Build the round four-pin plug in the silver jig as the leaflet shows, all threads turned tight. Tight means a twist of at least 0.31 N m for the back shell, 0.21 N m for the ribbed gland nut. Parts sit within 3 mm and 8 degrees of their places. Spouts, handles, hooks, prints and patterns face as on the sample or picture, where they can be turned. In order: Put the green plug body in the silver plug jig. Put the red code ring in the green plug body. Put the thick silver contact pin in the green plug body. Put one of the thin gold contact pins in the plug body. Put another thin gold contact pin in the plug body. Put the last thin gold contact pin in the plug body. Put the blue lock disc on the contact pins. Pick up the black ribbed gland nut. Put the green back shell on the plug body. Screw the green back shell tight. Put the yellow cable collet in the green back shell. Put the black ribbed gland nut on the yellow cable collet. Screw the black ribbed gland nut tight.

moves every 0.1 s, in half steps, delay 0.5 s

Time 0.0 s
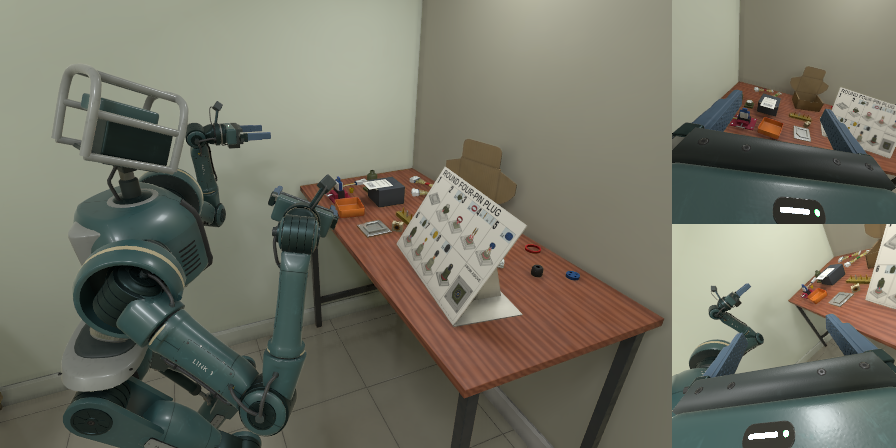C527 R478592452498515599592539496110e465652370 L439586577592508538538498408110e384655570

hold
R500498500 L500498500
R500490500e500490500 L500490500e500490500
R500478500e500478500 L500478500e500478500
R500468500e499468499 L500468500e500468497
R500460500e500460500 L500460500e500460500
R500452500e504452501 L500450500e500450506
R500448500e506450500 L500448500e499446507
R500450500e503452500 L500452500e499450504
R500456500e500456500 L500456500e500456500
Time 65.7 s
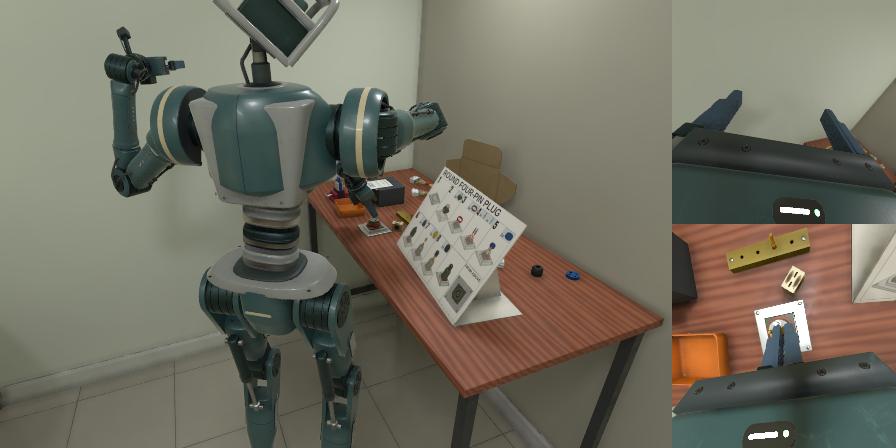C527 R527657561542589516536500407004e558567521 L371532571508508599600498492110e351602519

R501496496
R501492498499500502500
R500492500498500506500
R500496500496500509500
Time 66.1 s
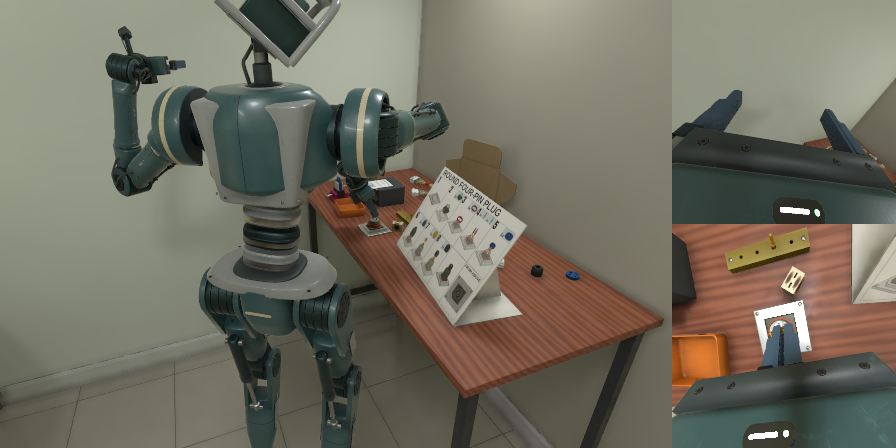C527 R527657561542590516536500407004e559567521 L371532571508508599600498492110e351601519

R501500498495500511500
R501500498495500511500
R501504498
R501510498
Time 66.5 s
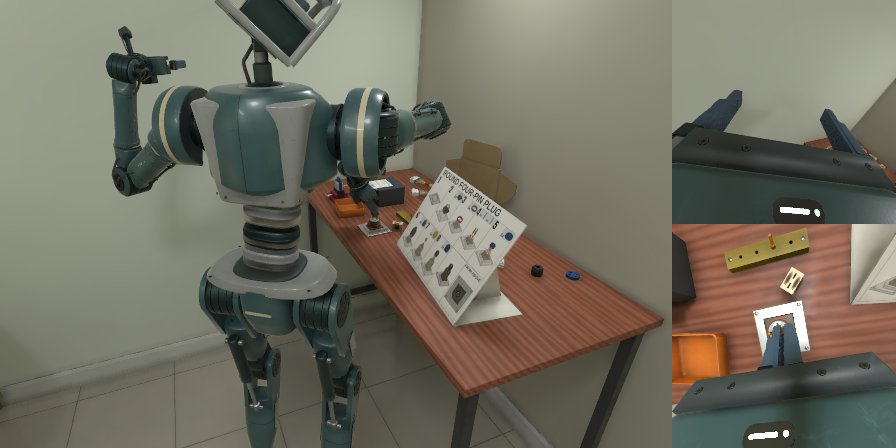C527 R527656560539591516537500407004e560566520 L371532571508508599600498492110e351601519

R498512499
R500512500
R500514500
R501520498
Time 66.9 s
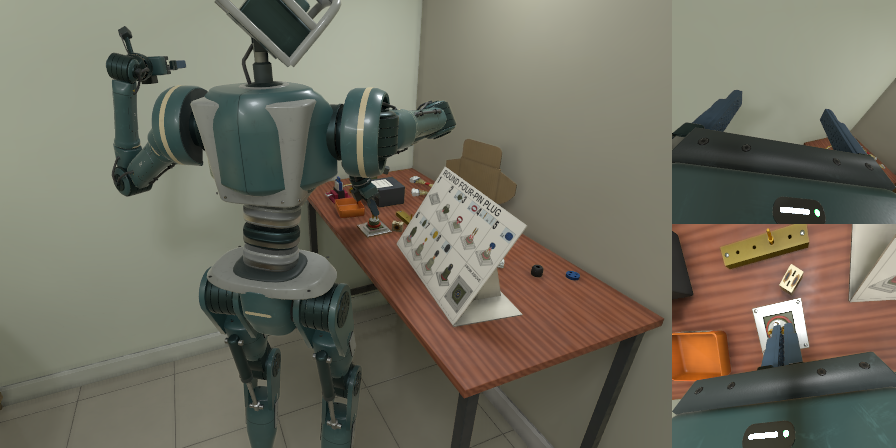C527 R527656560533594513537500407004e563566518 L371532571508508599600498492110e351601519

R501524498
R501530498
R502534499
R502540499
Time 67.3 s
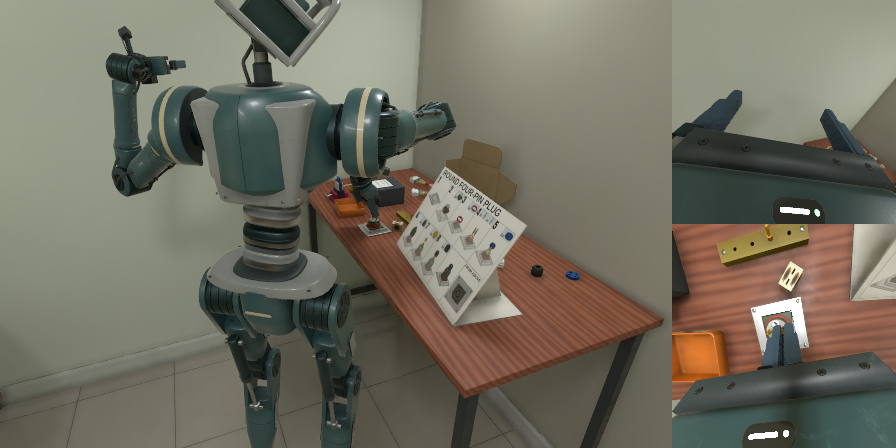C527 R527657560534593513537500407004e563567518 L370532570508507599600498492110e351601519

R502544499
R501504502499500502500
R502504501499500504500
R504504501499500504500
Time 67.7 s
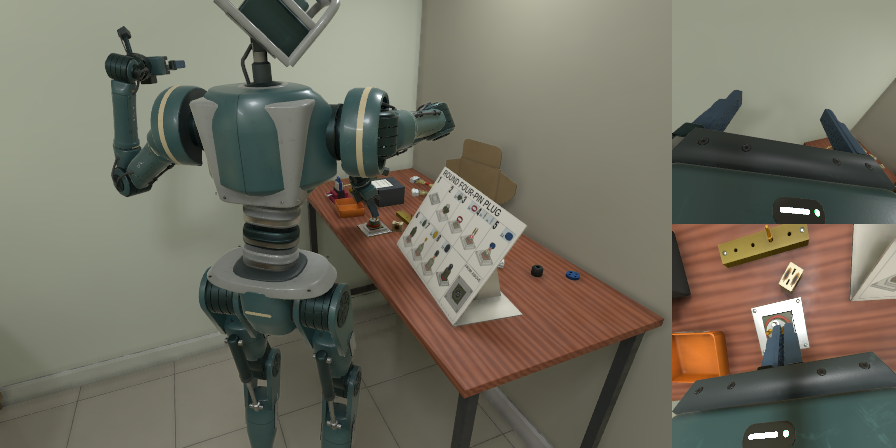C527 R527657560535593514537500407004e562567519 L370532570508507599600498492110e352601519

hold
hold
hold
R501496496497496503500
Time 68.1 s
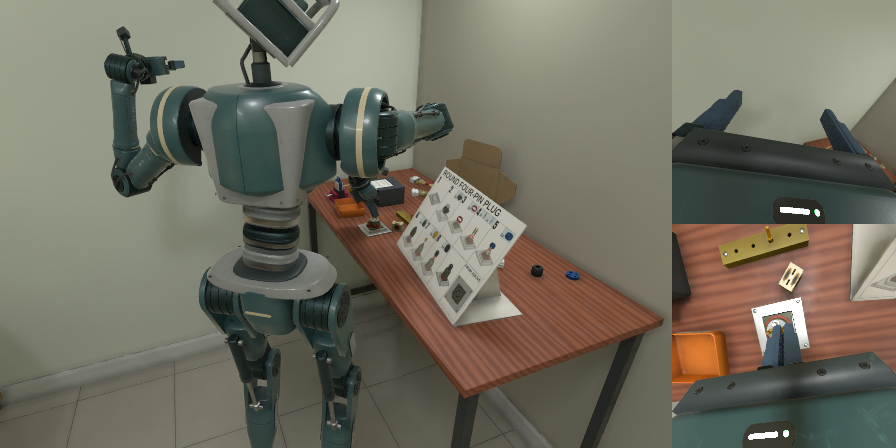C527 R527657561535593514537500407004e562567518 L371532571508508599600498492110e351602519

R499488496497488503500
R500486500495470505500
R498494499493452504500
R500500500495444505500
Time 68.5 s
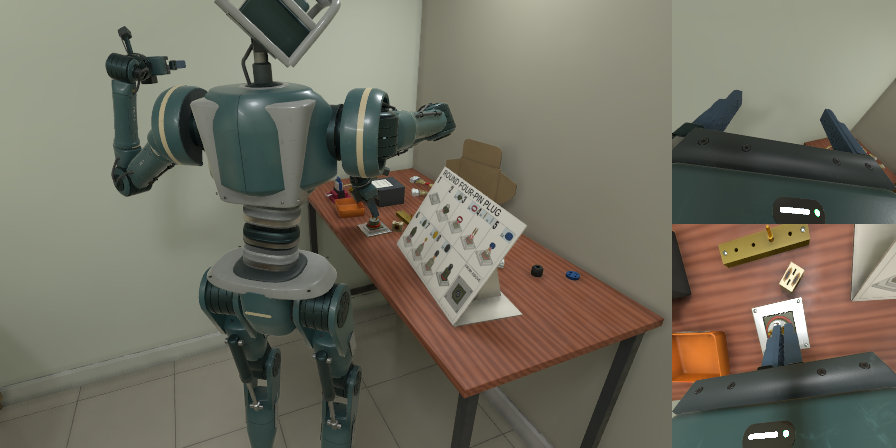C527 R527657560534593513537500407004e563567518 L371532571508508599600498492110e351601519

R500500500495440505500e524482481
R500500500497440503500
R500500500499444502500
R501500498499458502500
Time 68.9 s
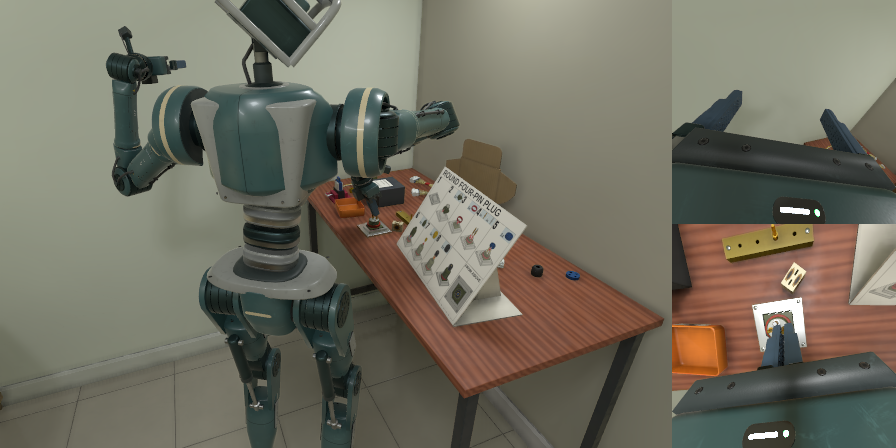C527 R527655560529595515551498414004e566565516 L371532571508508599600498492110e351601519

R500500500500472500500
R498500499500486500500
R500500500
hold
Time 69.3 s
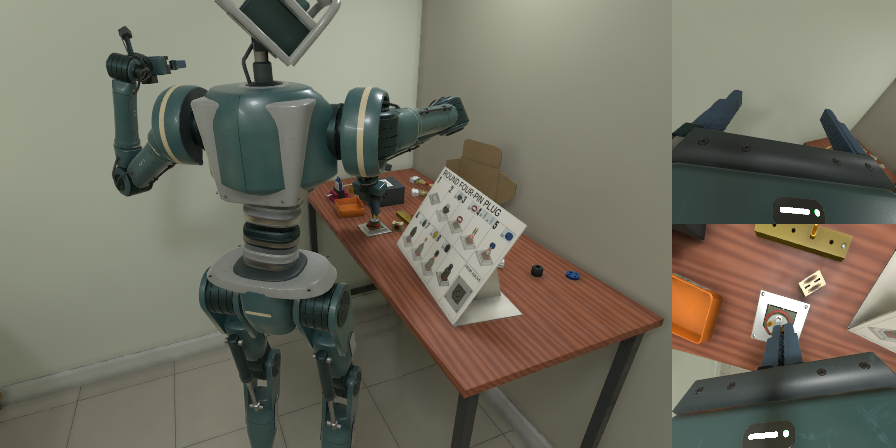C527 R527655560517596523583499444004e571562512 L371532571508508599600498492110e352601519

hold
R500502500
R498504501
R498506501499500502500
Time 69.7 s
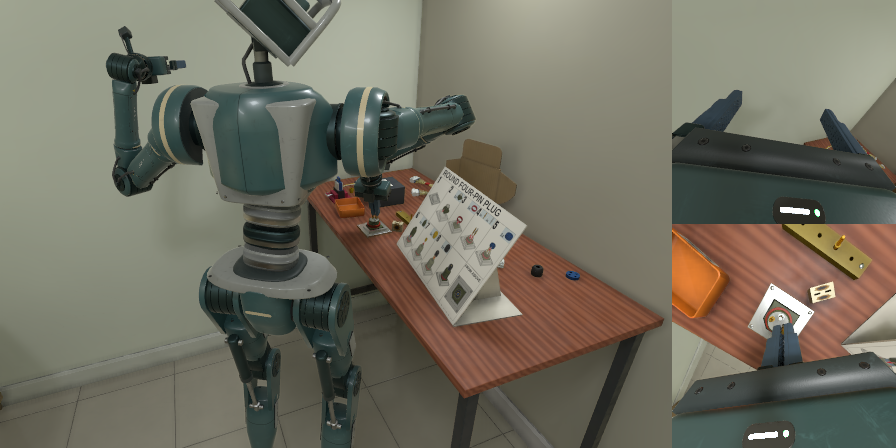C527 R527655560512596526591499459004e572561510 L371532571508508599600498492110e352601519

R498508499
R500510500
R500512500e497502503
R500512500e495504505
R500512500e495504505
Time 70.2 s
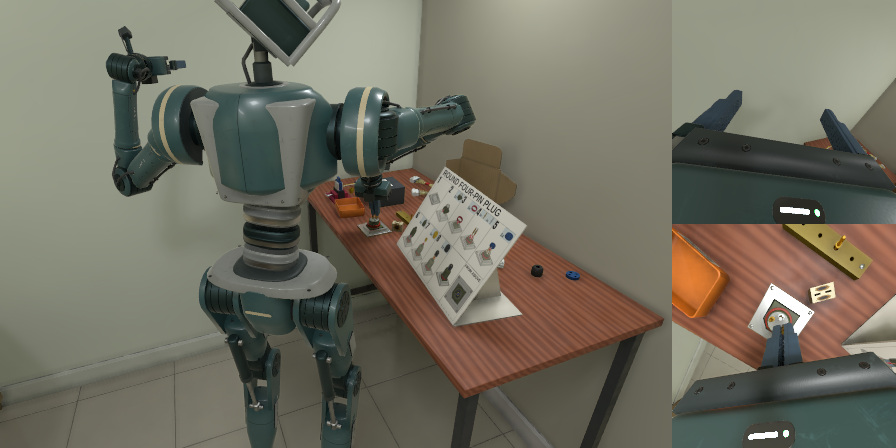C527 R526655560512596525591500459004e572561511 L371532571508508599600498492110e352601519

R501516498500500500500
R501518498
R501522498
R501526498
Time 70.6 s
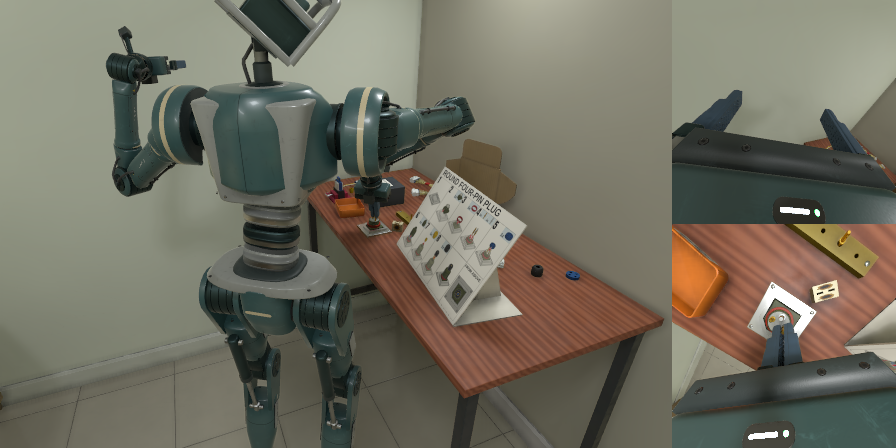C527 R526657560511596525591500459004e571562511 L371532571508508599600498492110e351601519

R501528498
R502530499
R502532499
R503534497
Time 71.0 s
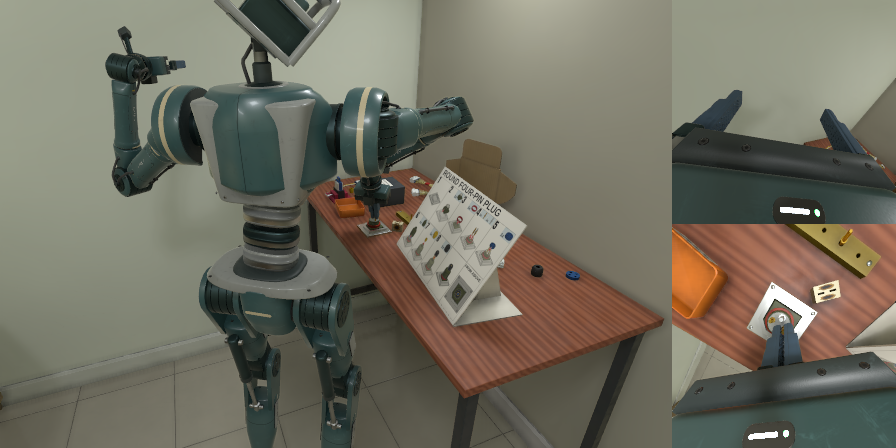C527 R526659560512596527591500459004e571563511 L370532570508507599600498492110e352601519

R503534497
R503532497
hold
hold
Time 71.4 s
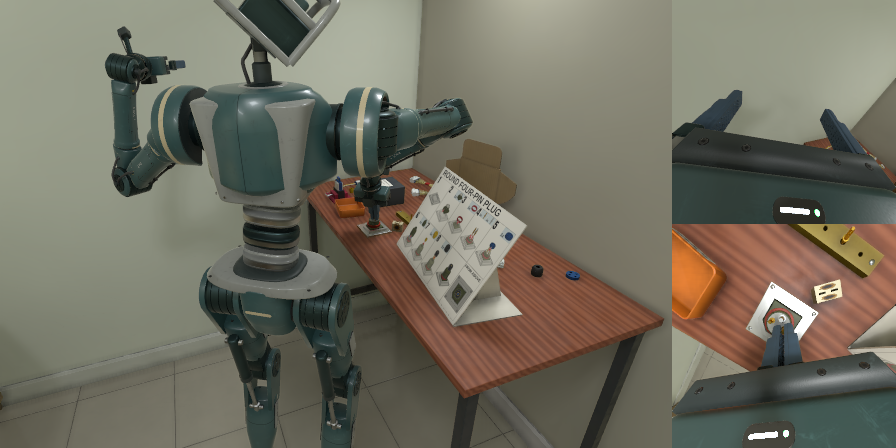C527 R526660560512596527591500459004e571564512 L370532570508507599600498492110e352602519

hold
R503536497
R503540497
R503542497
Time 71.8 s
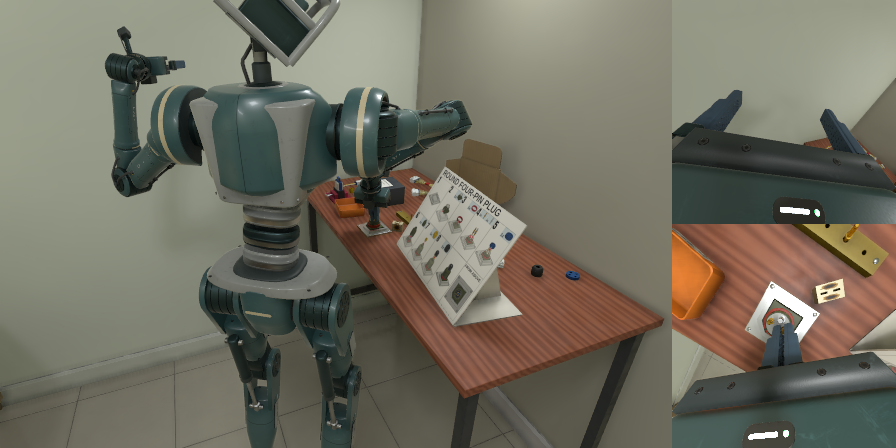C527 R526661560512596527591500459004e571565512 L370532570508507599600498492110e352601519

R503540497
R503524497
R502508494496500501510
R501504496496500501508
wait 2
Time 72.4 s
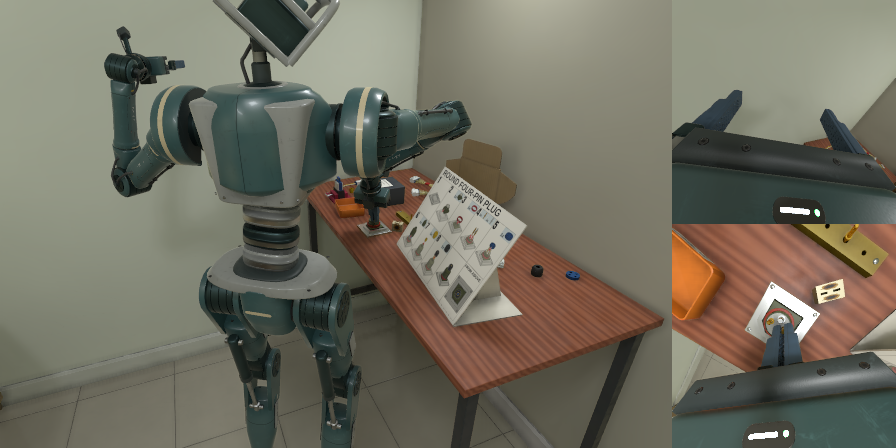C527 R526661560512595528591500459004e570565512 L370532570508507599600498492110e352602519

R500500500
R500486500
R502468501e505478497
R513448506500510500500e513464491
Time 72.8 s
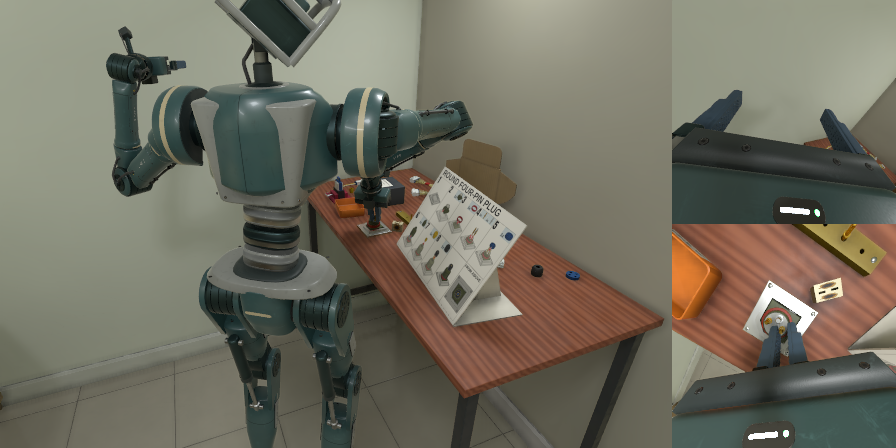C527 R526661560512596526591500459012e571565511 L371532571508507599600498492110e351601519

R528444510500522500503e513462489
R557466519498540499500
R578494527498554499500
R589510530501562498500
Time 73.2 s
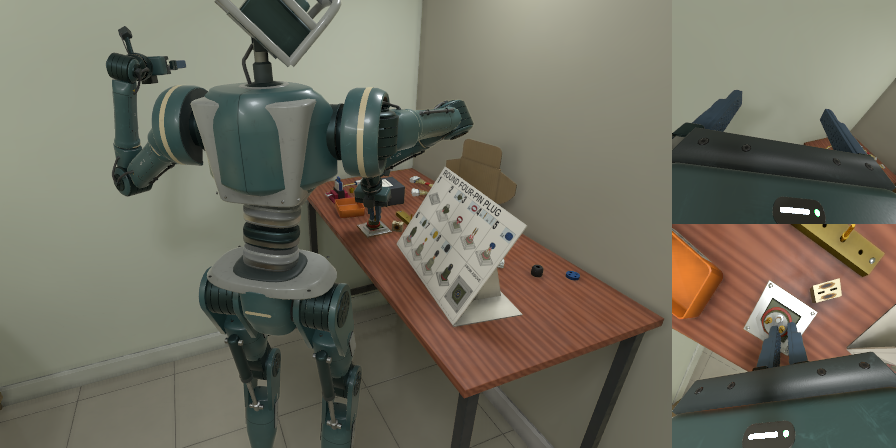C527 R527658560511596526591500459012e572563511 L371532571508508599600498492110e351601519

R591510532503562497500
R587514529505560495500
R580518527506554493500
R551526518503534495500
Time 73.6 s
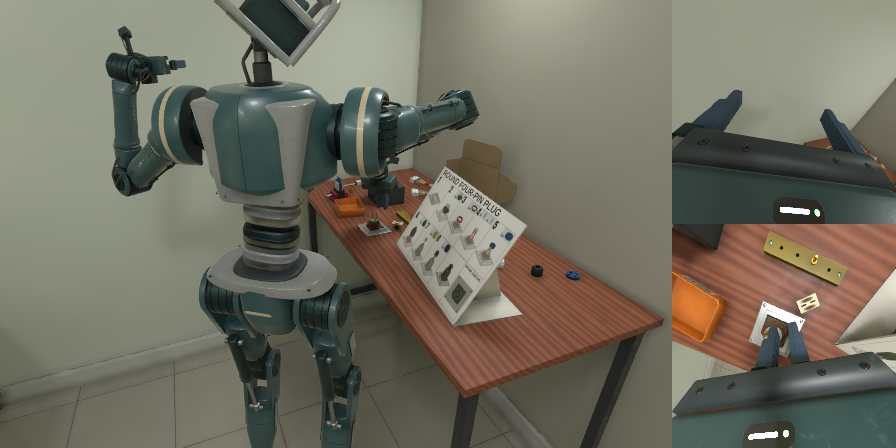C527 R540651565520596519573499432015e574558509 L371532571508508599600498492110e352601519

R521532508502514499500e489514510
R502524501
hold
hold
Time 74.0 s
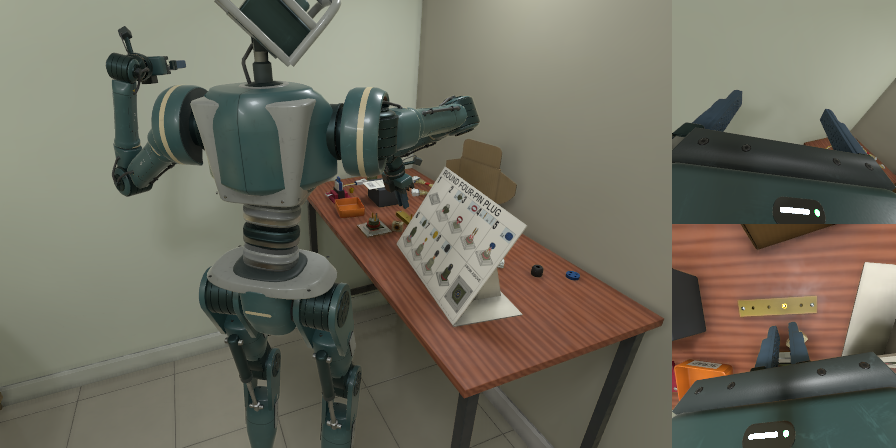C527 R557655571530595512539499408015e574562509 L371532571508508599600498492110e352601519

hold
R500514500
R500528500498500501500
R500534500
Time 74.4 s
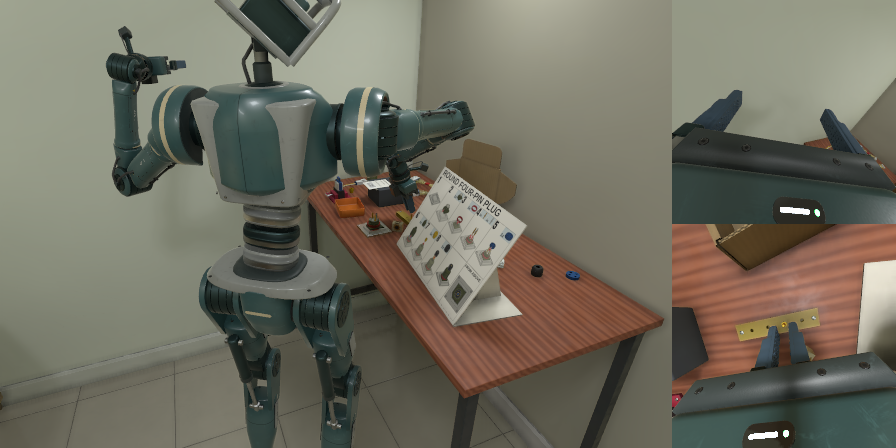C527 R558659571530595512536500407015e572565510 L371532571508508599600498492110e352601519

R498530501
R498518501
hold
hold
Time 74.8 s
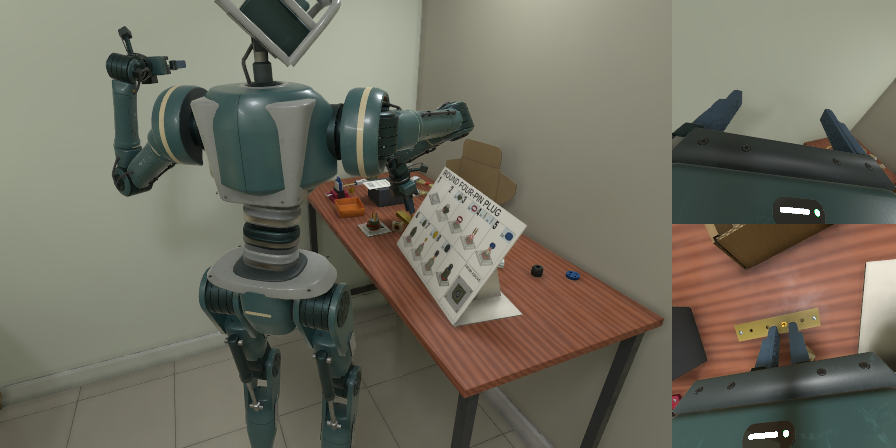C527 R558662571530595511536499407015e571566511 L371532571508508599600498492110e352601519

R500500500500500500485
hold
hold
hold
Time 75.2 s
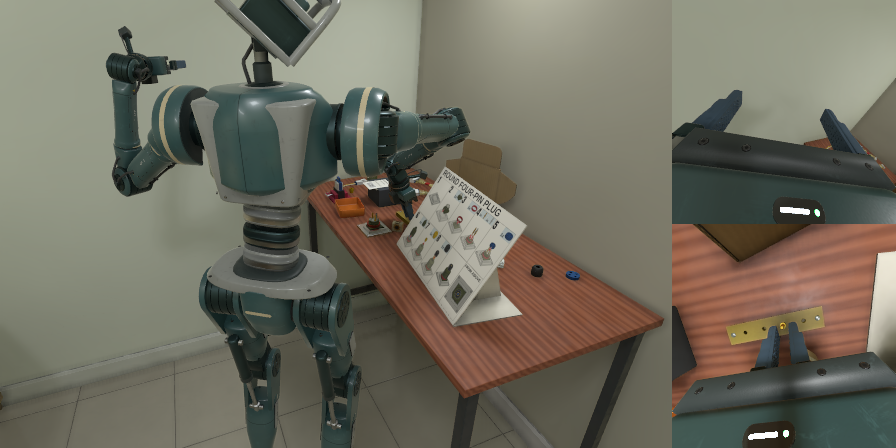C527 R558665571530595511536499407015e570569512 L371532571508508599600498492110e352601519

hold
hold
R500484500
R499466498
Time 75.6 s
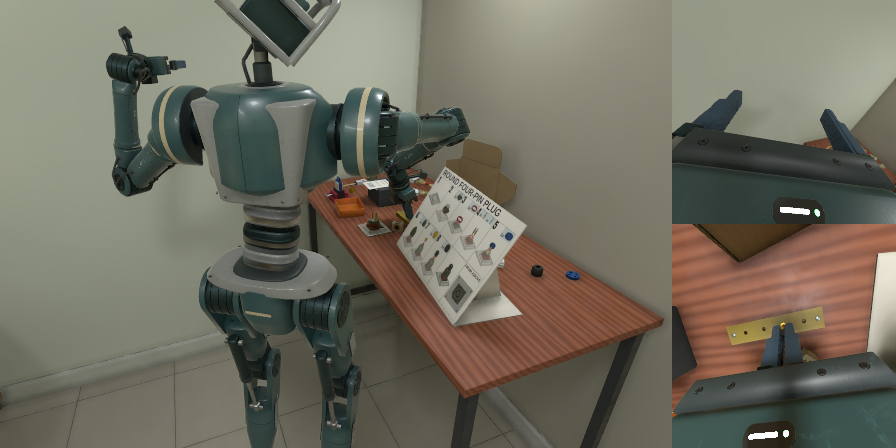C527 R558665571530595511536499407004e570569512 L371532571508508599600498492110e352601519

R489440495
R471424492
R448424486
R423440478e494464509
R405464475e480474522
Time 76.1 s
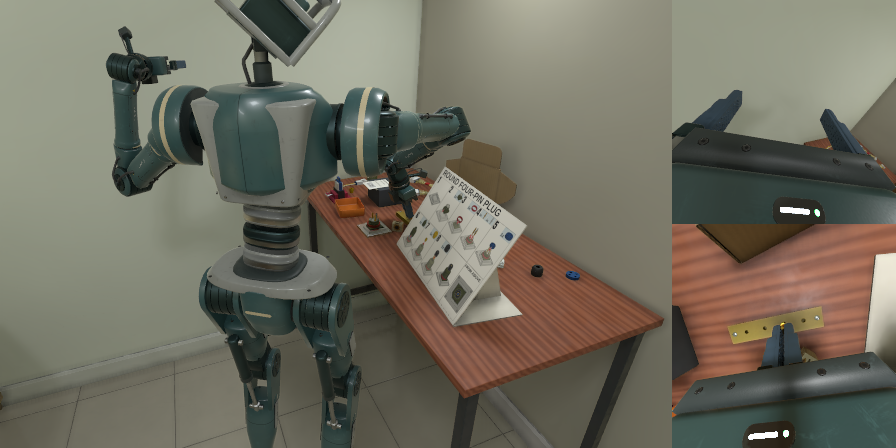C527 R558662571530595511536499407004e571567511 L371532571508508599600498492110e352601519

R398484473e467490533
R396498472499500502500e462504533
R401506474e460508533
R431526480
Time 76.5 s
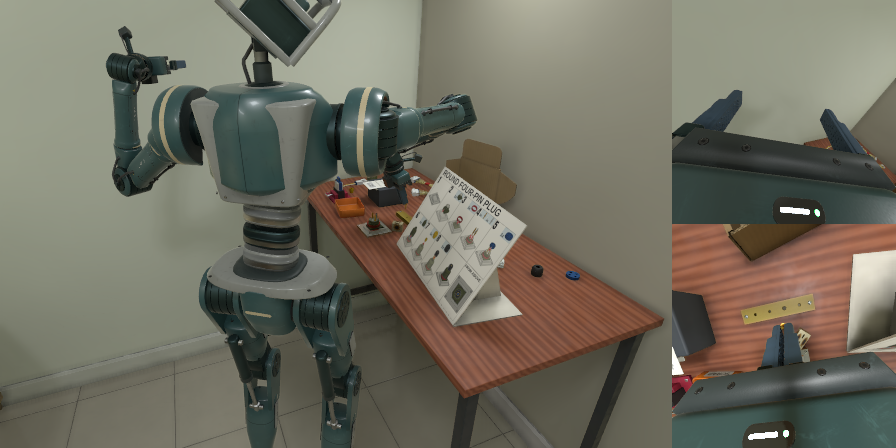C527 R548647568530595511537499407004e572559510 L371532571508508599600498492110e352601519

R463544490
R486546496
R496536499
R500520500
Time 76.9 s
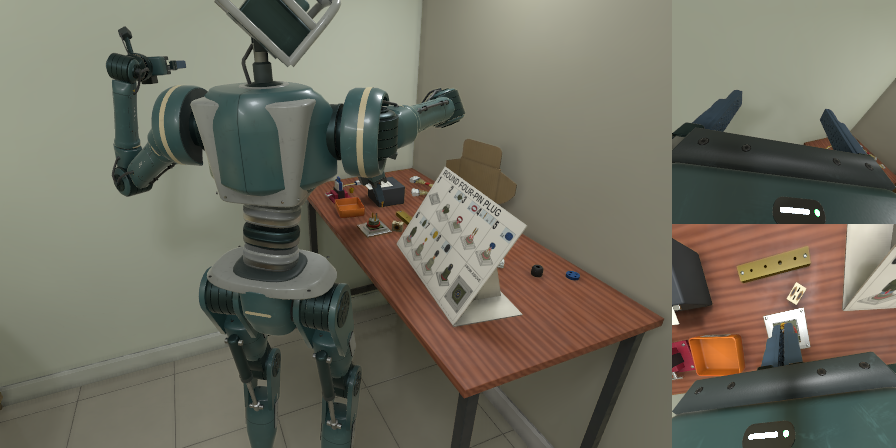C527 R524646562529595511537500407004e565558517 L371532571508508599600498492110e351601519

hold
hold
hold
R501500502
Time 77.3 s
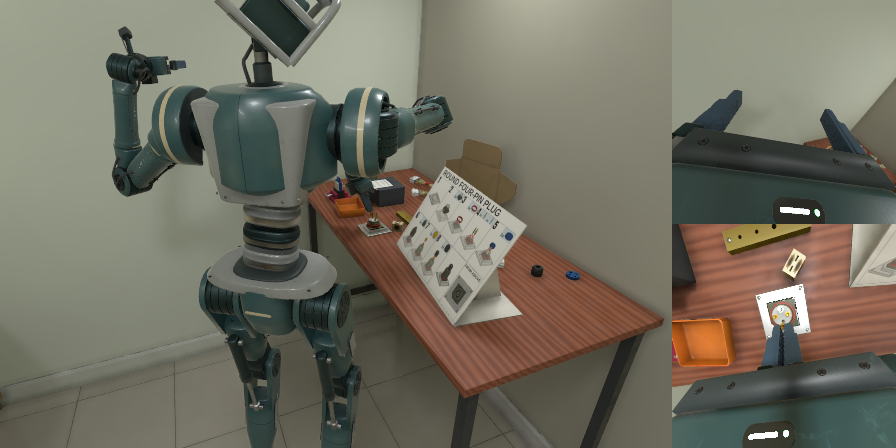C527 R521654561529595511537499407004e560564520 L371532571508508599600498492110e351601519

R503502503
R503506503
R501510502
R499510502501500498500
R500510500
R500512500
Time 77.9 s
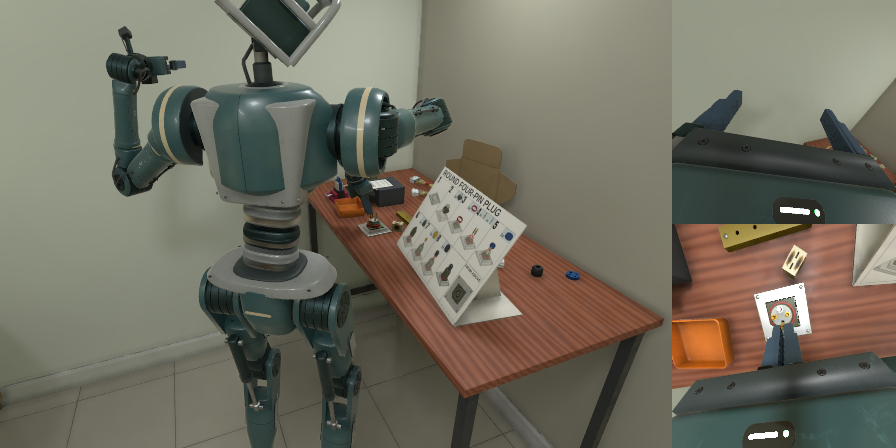C527 R522654561529595511537499407004e560564520 L371532571508508599600498492110e351601519

R501514498
R501518498
R501520498
R501524498
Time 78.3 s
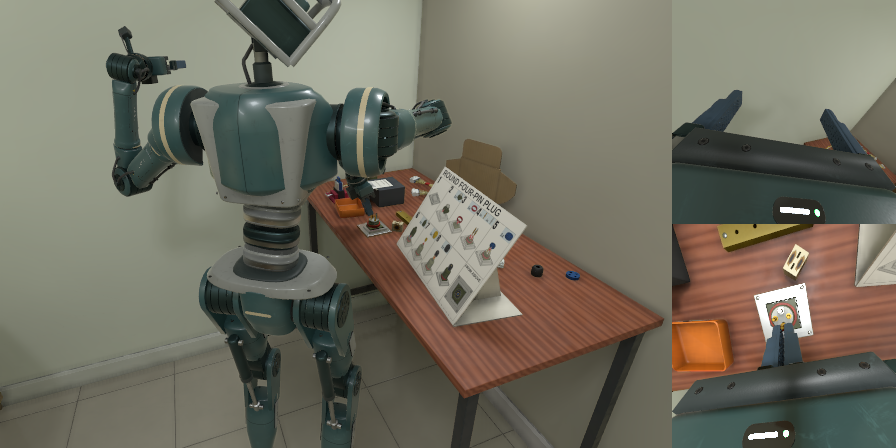C527 R522656561530595511536499407004e560566520 L371532571508508599600498492110e351601519

R501526498
R502528499
R502530499
R502530499
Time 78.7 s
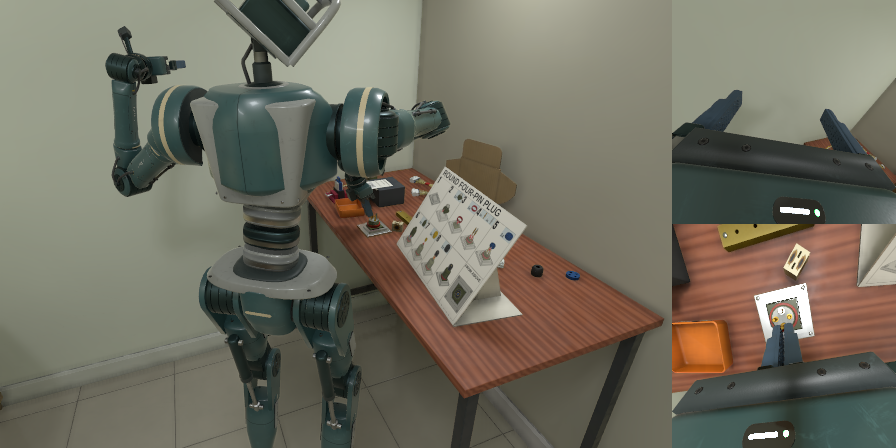C527 R522657562531595512536500407004e559566521 L370532571508507599600498492110e352601519

R501530498
R501532498
R501532496
hold
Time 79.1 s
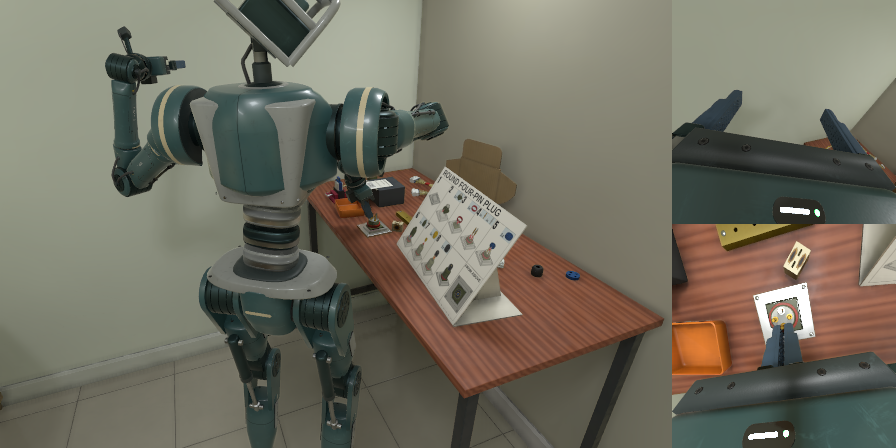C527 R522659562531594512536499407004e558568521 L370532570508507599600498492110e352602519

hold
R503538497
R503542497
hold
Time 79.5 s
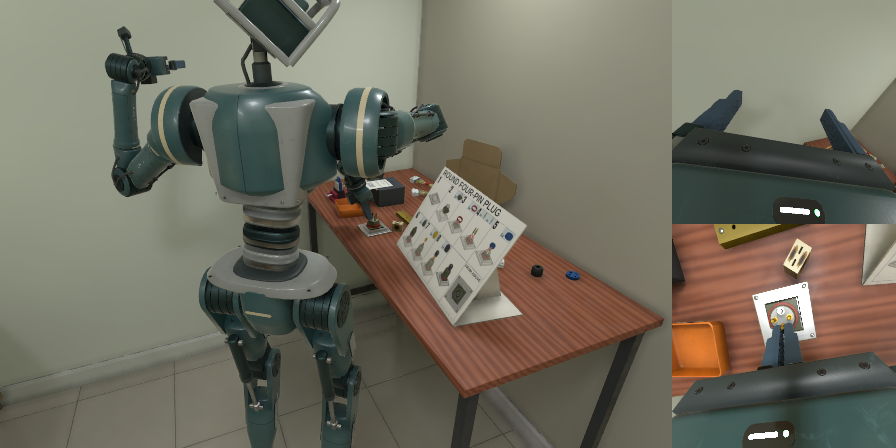C527 R522660562532594512536500407004e558568521 L370532570508507599600498492110e352601519

R501540496
R501522496
R501506496496498507510
R501504496497498505508e507494496
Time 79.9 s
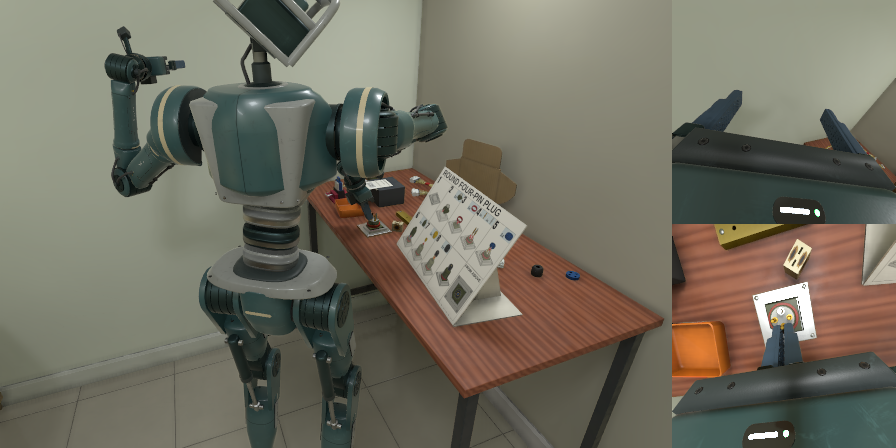C527 R522660562532594512536500407004e558569521 L370532570508507599600498492110e352602519

R501502498499500504500e505494497
Re502494499
R500496500
R499482502
